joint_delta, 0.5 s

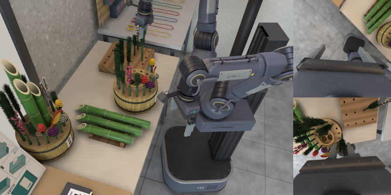R joints -55 11 -45 100 -15 75 42, 400 -200 373, 4 -3 -100, -46 -89 1, 30. L joints -23 -15 -31 95 -28 92 5, 296 403 433, 3 1 -100, 26 -97 0, 110. Torso joints 526. Base. Camera 465 936 1142, -6 -67 -74, -100 5 3

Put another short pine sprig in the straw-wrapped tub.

R439482532540496508621497 B500500500
